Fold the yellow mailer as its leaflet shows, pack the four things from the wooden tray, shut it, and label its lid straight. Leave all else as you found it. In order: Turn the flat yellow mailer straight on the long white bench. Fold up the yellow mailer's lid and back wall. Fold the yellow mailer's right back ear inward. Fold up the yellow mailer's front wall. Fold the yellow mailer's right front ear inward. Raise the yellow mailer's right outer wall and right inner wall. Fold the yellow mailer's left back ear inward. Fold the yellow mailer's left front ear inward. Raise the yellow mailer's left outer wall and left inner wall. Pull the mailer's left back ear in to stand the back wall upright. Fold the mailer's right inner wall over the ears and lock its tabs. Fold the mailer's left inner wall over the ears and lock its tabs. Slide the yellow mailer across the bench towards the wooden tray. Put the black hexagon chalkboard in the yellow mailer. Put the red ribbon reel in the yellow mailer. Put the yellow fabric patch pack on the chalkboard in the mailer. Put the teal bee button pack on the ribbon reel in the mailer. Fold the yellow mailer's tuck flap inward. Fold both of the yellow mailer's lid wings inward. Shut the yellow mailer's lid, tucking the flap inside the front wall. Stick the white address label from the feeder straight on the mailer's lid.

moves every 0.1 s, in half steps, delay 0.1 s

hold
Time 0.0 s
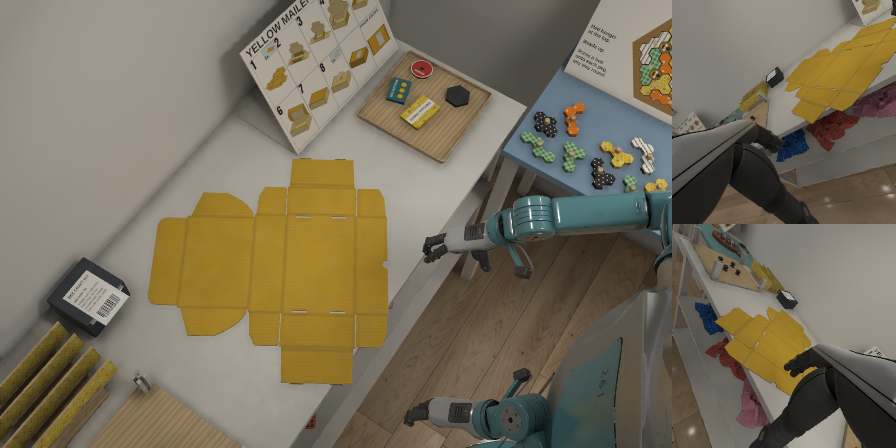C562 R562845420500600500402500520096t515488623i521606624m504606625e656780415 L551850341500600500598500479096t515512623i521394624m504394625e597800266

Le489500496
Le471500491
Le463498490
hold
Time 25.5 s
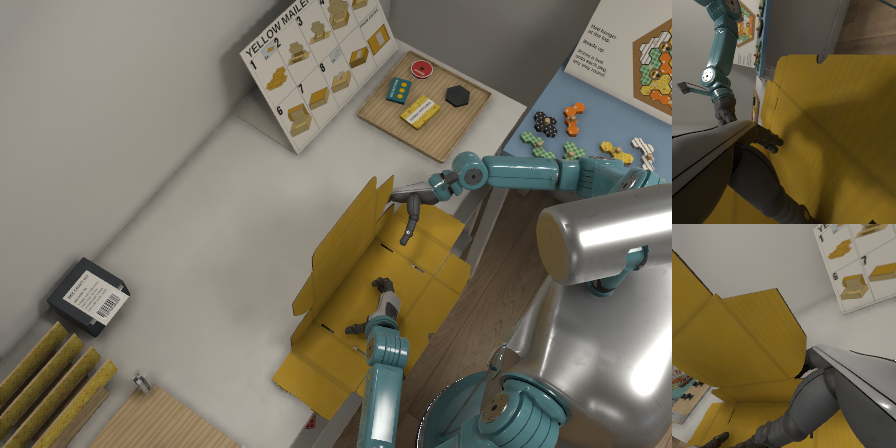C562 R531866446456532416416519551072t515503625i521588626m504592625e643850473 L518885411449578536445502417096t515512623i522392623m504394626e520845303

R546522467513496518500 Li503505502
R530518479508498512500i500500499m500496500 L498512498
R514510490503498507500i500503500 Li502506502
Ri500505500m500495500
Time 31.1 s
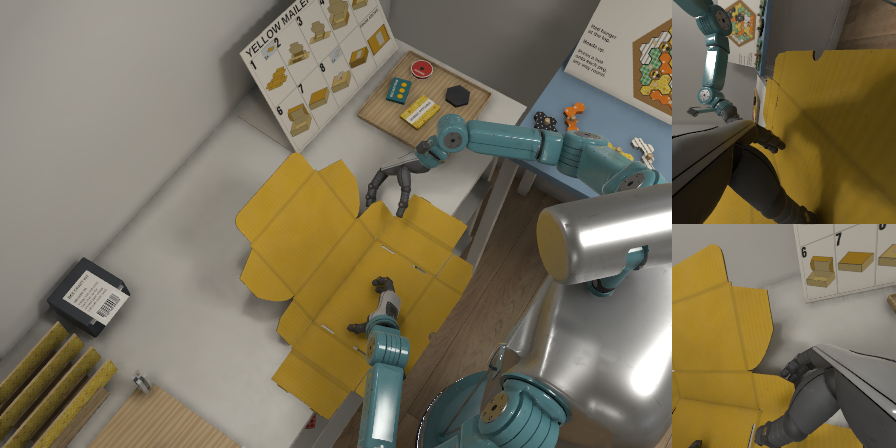C562 R530876468472551419431548554073t515503625i521590626m504590626e633841482 L518885411449578536445503416095t516507623i521401626m504394626e520846304

hold
hold
Lt502500500
hold
hold
hold
hold
Lt503500500
hold
hold
hold
hold
hold
hold
hold
hold
hold
Li504510502
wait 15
Re497518483
R498500500e493534470 Li503510502
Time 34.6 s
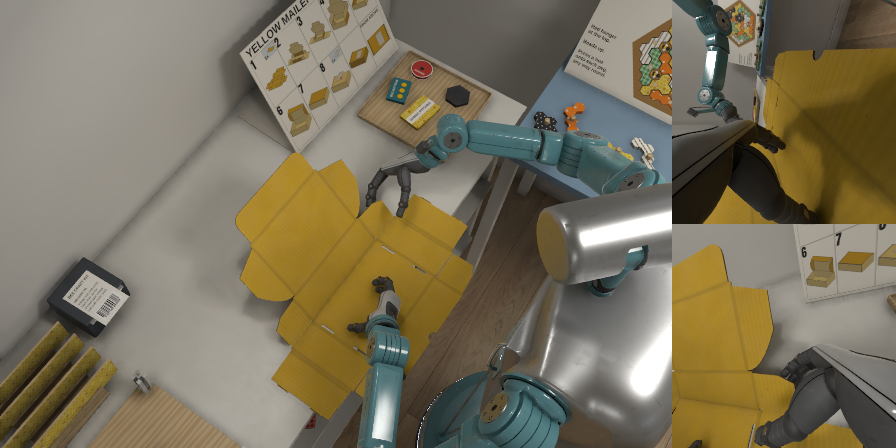C562 R530876469472551419431548554073t515503625i521590626m504590626e632843480 L518885411449578536445503417095t516507623i521401626m504394626e520845304

Re490538464
Re488534463
Re489524470
hold
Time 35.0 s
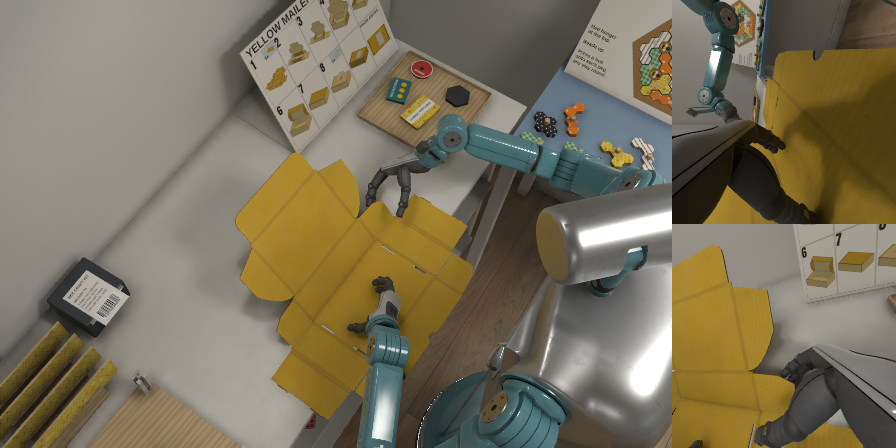C562 R530876468472551419431548554073t515503625i521590626m504590626e630850473 L518885411449578536445503417095t516507623i521401626m504394626e520846304

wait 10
R500502500
hold
R507502497
R520502491504500503500
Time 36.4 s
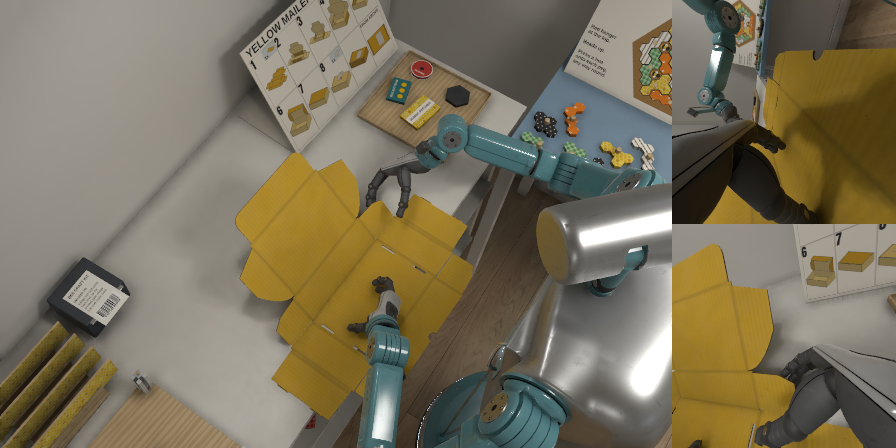C562 R530876468472551419431548554073t515503625i521590626m504590626e630850473 L518885411449578536445503417095t516507623i521401626m504394626e520846304

R536498480511498506500
R546488467520492512500
R544486455532492518500t500503500i500501500m500496500
R534492445540498525500
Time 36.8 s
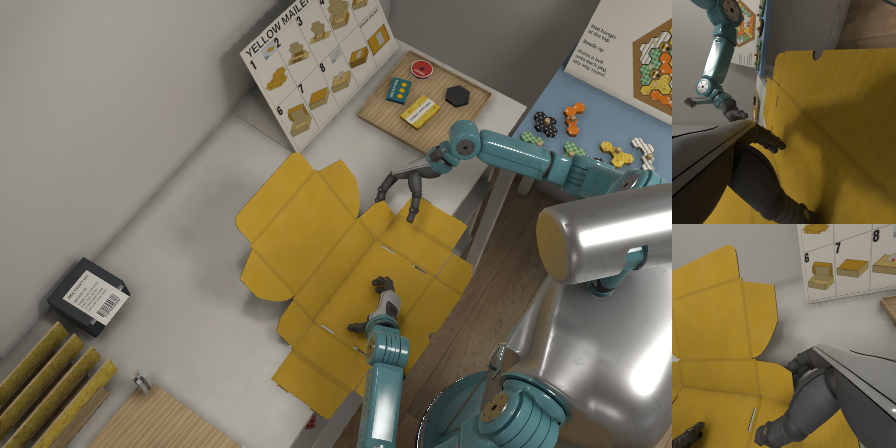C562 R537875465471556423428540556073t515503625i521591625m504590626e639851472 L518885411449578536445503417095t516507623i521401626m504394626e520846304

R520498443544506528500t500508500m500491500
R505502448540512525500t500510500i501500500m500495500
R493502458535512520500t500510500m500492500
R485502469528504513500t500510500m500490500
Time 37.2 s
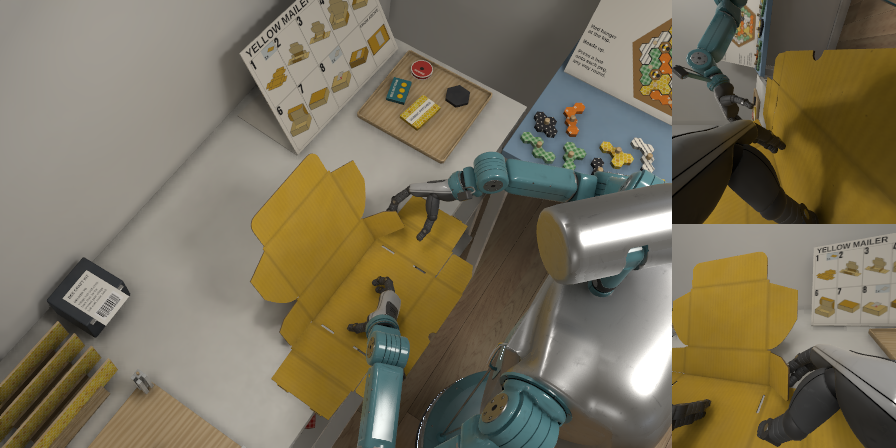C562 R541875454455572447426504568061t515512625i521593625m504582626e652858460 L518885411449578536445503417095t516507623i521401626m504394626e520846304

R480504476523498508500t500509500
R477504480521498506500t500509500m500489500 Li503511502
R473504477522500504500t500509500m500487500
R466504474520504503500t500510500m500487500
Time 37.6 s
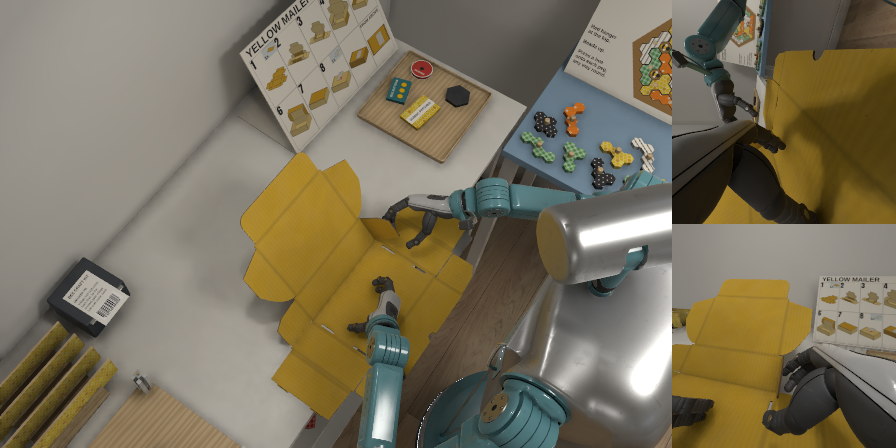C562 R537875449450577460427487567044t515522625i521593625m504570626e649861454 L518885411449578536445503417095t516507623i521401626m504394626e520846304

R456506472522510504500t500504499m500494499
R448510473528514505500t500504499m500494499
R447512475528512505500t500503500m500495500 Li502509502
R456512482522508504500t500502500e462508471 Li502510502
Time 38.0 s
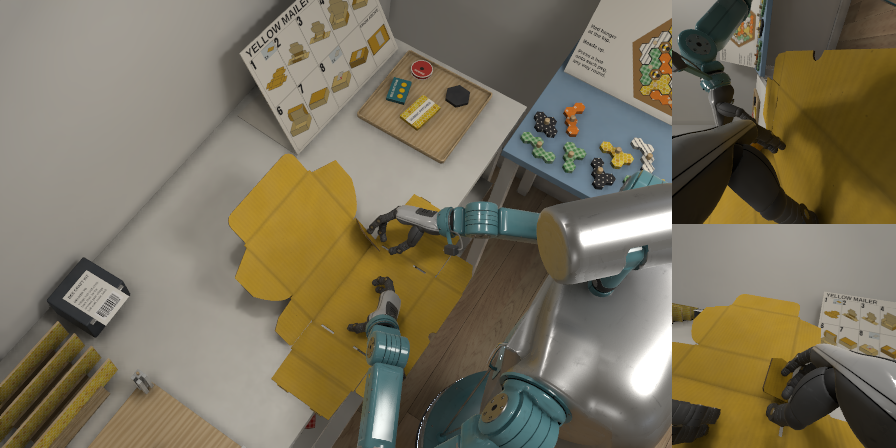C562 R527877444446581478433473569032t515530624i521593625m504559625e639866440 L518885411449578536445503417095t516507623i521401626m504394626e520846304

R469510491514504502500t500502500e474500500
R484508497t500503500e487498504 Li503510502
R506500503502498502500m500502500e511498508
R533488510501494508500t500503500e545494522
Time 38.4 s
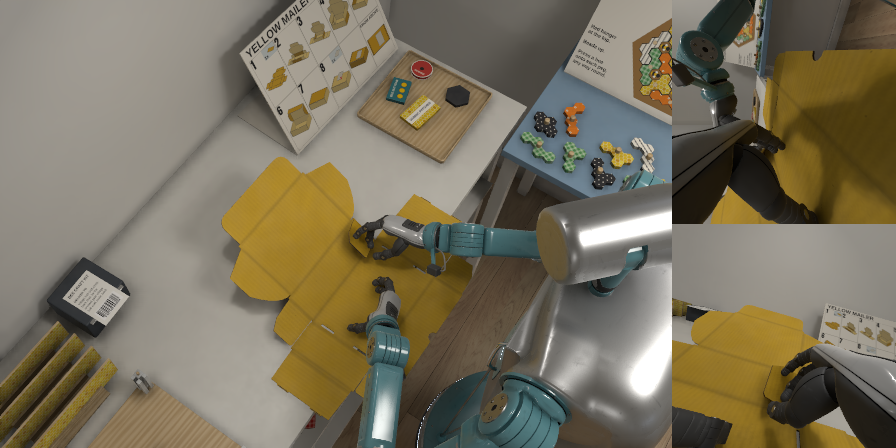C562 R522878443444581487435466568027t515533624i521593625m504556626e637866441 L518885411449578536445503417095t516507623i521401626m504394626e520846304

R560480518502490514500t501506498i500494501m500502499
R583472522503486521500t502519492i499484500m500496496
R596470518504484527500i499483500m500499497
R604472508503482529500t503522488i499480498m500496496
